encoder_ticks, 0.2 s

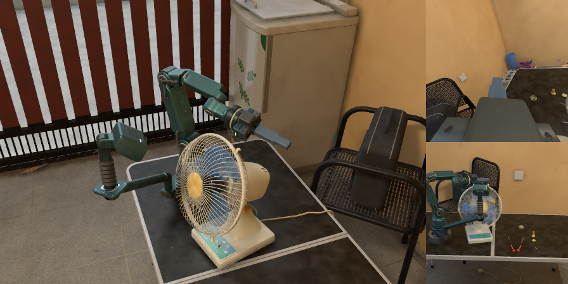R joints 12 -26 123 37 2 -12, 331 -96 357, 97 -18 -16, -23 -88 -42, 0. Camera 544 -983 947, -36 76 -55, 90 43 0
2179,1756,3449,2466,2071,1912,0

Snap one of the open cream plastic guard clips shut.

2191,1774,3429,2709,2000,1690,1
